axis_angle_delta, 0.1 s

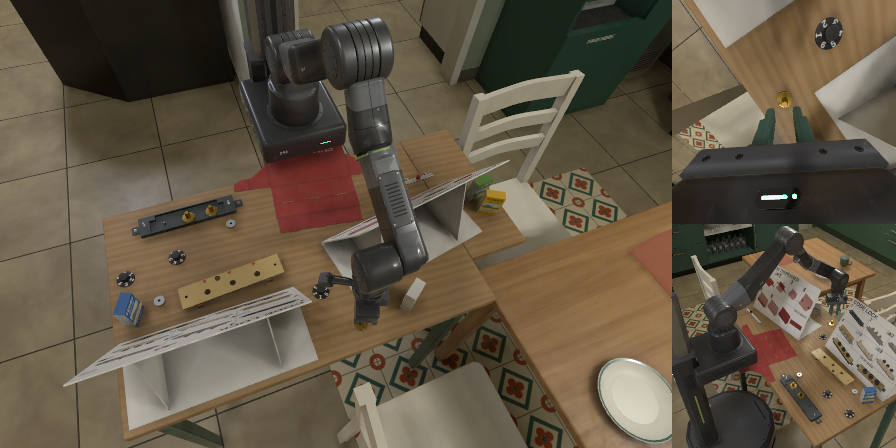R 696 -46 891, -1 0 -100, -92 40 1, 24. Base. Camera 967 -253 1770, -49 23 -84, 36 93 4

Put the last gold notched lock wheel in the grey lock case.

position: 0.1 0.7 -3.0; rotation: 0.02 -0.10 -1.00 6.5
